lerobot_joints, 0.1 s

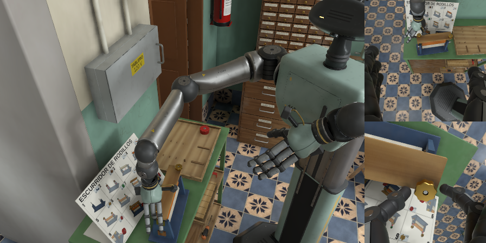R joints 84 19 -104 56 -74 5 64, 648 -189 206, -1 1 -100, 44 90 0, 42, tips 0 -31 145, 23 100 132, 0 29 146, -23 100 132. L joints 103 62 -53 142 -71 17 -142, 415 90 621, 40 -62 -68, -85 -53 -2, 126, tips 0 76 145, 23 -74 147, 0 -74 147, -23 -74 147. Torso joints 940. Base. Camera 890 467 1195, -39 -67 -63, -85 53 -3
{"right_j1.pos": 84.3, "right_j2.pos": 19.4, "right_j3.pos": -103.8, "right_j4.pos": 55.7, "right_j5.pos": -73.9, "right_j6.pos": 4.9, "right_j7.pos": 63.9, "right_grip.pos": 34, "right_thumb_x.pos": 0.0, "right_thumb_y.pos": -30.7, "right_thumb_z.pos": 144.5, "right_index_x.pos": 23.0, "right_index_y.pos": 99.6, "right_index_z.pos": 132.0, "right_middle_x.pos": 0.0, "right_middle_y.pos": 29.4, "right_middle_z.pos": 146.1, "right_ring_x.pos": -23.0, "right_ring_y.pos": 99.9, "right_ring_z.pos": 131.7, "left_j1.pos": 102.8, "left_j2.pos": 61.9, "left_j3.pos": -53.3, "left_j4.pos": 142.1, "left_j5.pos": -70.9, "left_j6.pos": 17.1, "left_j7.pos": -142.2, "left_grip.pos": 100, "left_thumb_x.pos": 0.0, "left_thumb_y.pos": 75.8, "left_thumb_z.pos": 144.9, "left_index_x.pos": 23.0, "left_index_y.pos": -74.1, "left_index_z.pos": 146.5, "left_middle_x.pos": 0.0, "left_middle_y.pos": -74.1, "left_middle_z.pos": 146.5, "left_ring_x.pos": -23.0, "left_ring_y.pos": -74.1, "left_ring_z.pos": 146.5, "t1.pos": 940.1, "forward.pos": 0.0, "left.pos": 0.0, "turn_left.pos": 0.0}

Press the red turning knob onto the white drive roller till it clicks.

{"right_j1.pos": 87.4, "right_j2.pos": 19.9, "right_j3.pos": -106.6, "right_j4.pos": 58.1, "right_j5.pos": -73.6, "right_j6.pos": 7.6, "right_j7.pos": 66.0, "right_grip.pos": 33, "right_thumb_x.pos": 0.0, "right_thumb_y.pos": -30.4, "right_thumb_z.pos": 144.5, "right_index_x.pos": 23.0, "right_index_y.pos": 102.5, "right_index_z.pos": 129.0, "right_middle_x.pos": 0.0, "right_middle_y.pos": 29.0, "right_middle_z.pos": 146.1, "right_ring_x.pos": -23.0, "right_ring_y.pos": 101.8, "right_ring_z.pos": 129.1, "left_j1.pos": 102.9, "left_j2.pos": 61.9, "left_j3.pos": -53.2, "left_j4.pos": 142.1, "left_j5.pos": -71.0, "left_j6.pos": 17.2, "left_j7.pos": -142.1, "left_grip.pos": 100, "left_thumb_x.pos": 0.0, "left_thumb_y.pos": 75.8, "left_thumb_z.pos": 144.9, "left_index_x.pos": 23.0, "left_index_y.pos": -74.1, "left_index_z.pos": 146.5, "left_middle_x.pos": 0.0, "left_middle_y.pos": -74.1, "left_middle_z.pos": 146.5, "left_ring_x.pos": -23.0, "left_ring_y.pos": -74.1, "left_ring_z.pos": 146.5, "t1.pos": 939.7, "forward.pos": -0.1, "left.pos": -0.1, "turn_left.pos": 0.0}
